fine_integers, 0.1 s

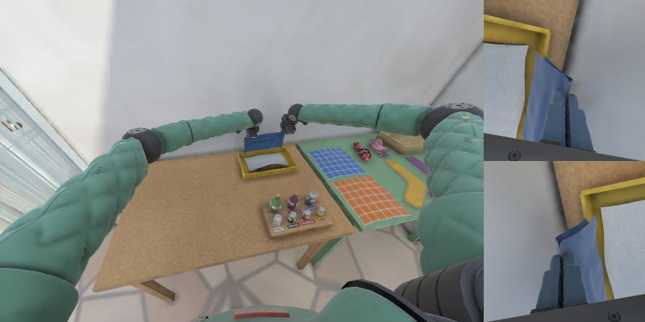R 950 -460 198, 50 -1 -87, -87 0 -50, 2. L 954 -235 190, 49 0 -87, 87 0 49, 2. Base. Head -12 42. Camera 149 -25 756, 72 -15 -68, -21 -98 0
95038,-45964,19845,-19260,19336,-5228,205,95417,-23537,19013,19380,19307,5128,198,0,0,0,-2096,7339

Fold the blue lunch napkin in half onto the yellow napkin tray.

95052,-45748,19839,-19263,19341,-5231,167,95310,-23392,18924,19377,19305,5148,0,-8,3,1,-2100,7338
